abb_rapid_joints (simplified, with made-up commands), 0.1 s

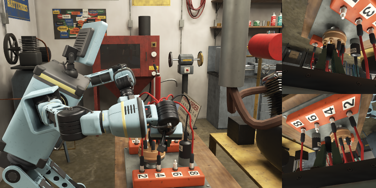R joints 133 68 -97 65 132 -91 -82, 547 -459 1004, 10 64 -76, -99 14 -1, 14. L joints 135 9 -93 103 85 -49 30, 449 -160 1008, 22 -61 -76, 95 33 1, 14. Torso joints 367. Base. Camera 370 -1368 1407, 9 97 -22, 100 -9 -1
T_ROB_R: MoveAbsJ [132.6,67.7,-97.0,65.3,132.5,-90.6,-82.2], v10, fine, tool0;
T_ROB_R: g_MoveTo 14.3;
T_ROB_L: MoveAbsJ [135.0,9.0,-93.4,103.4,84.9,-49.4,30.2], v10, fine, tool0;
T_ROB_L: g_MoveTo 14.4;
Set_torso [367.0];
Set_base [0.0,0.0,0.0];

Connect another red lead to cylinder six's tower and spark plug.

T_ROB_R: MoveAbsJ [127.9,62.9,-97.0,61.2,136.1,-86.3,-83.8], v300, fine, tool0;
T_ROB_R: g_MoveTo 0.4;
T_ROB_L: MoveAbsJ [132.2,3.4,-94.9,95.7,81.6,-45.6,30.0], v400, fine, tool0;
T_ROB_L: g_MoveTo 0.0;
Set_base [0.0,0.2,0.0];
